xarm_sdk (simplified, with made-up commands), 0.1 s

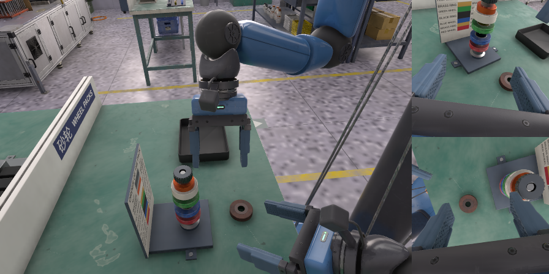R 444 -138 191, 17 28 -94, 86 -50 0, 80. L 444 -8 130, 40 -85 -35, -90 -43 0, 93. Camera 634 171 531, -36 -70 -62, -87 49 -4
right.set_servo_cartesian([444.3, -137.9, 191.4, 179.7, -19.2, 59.9])
right.set_gripper_position(728)
left.set_servo_cartesian([444.0, -8.4, 130.3, -179.7, -69.7, -64.8])
left.set_gripper_position(836)

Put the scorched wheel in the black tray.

right.set_servo_cartesian([421.3, -130.7, 160.5, 180.0, -27.2, 59.8])
left.set_servo_cartesian([444.4, -8.3, 130.1, -179.7, -69.7, -64.7])
